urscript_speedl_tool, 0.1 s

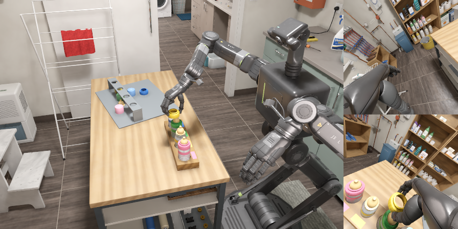R -7 756 1155, -6 98 -17, -92 -12 -38, 51, tips 15 12 124, 24 77 125, 6 78 125, -10 43 56, -22 42 51. L 255 633 635, 0 100 0, 89 0 45, 96, tips 15 12 123, 21 -106 124, 4 -106 125, -13 -107 122, -28 -104 102. Base. Camera 950, -1 55 83, 100 2 0

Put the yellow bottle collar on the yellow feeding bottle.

speedl(in_tool([0.158, -0.011, 0.039, 0.02, 0.05, -0.41]), a=5) # right
rq_move(159) # right
set_thumb([0.000, 0.000, 0.000]) # right
set_index([0.000, 0.000, 0.000]) # right
set_middle([0.000, 0.000, 0.000]) # right
set_ring([0.000, 0.000, 0.000]) # right
set_little([0.000, 0.000, 0.000]) # right
speedl(in_tool([-0.005, -0.003, 0.003, 0.00, 0.00, 0.00]), a=5) # left
rq_move(0) # left
set_thumb([0.000, 0.000, 0.000]) # left
set_index([0.000, 0.000, 0.000]) # left
set_middle([0.000, 0.000, 0.000]) # left
set_ring([0.000, 0.000, 0.000]) # left
set_little([0.000, 0.000, 0.000]) # left
set_base([0.000, 0.000, 0.00])
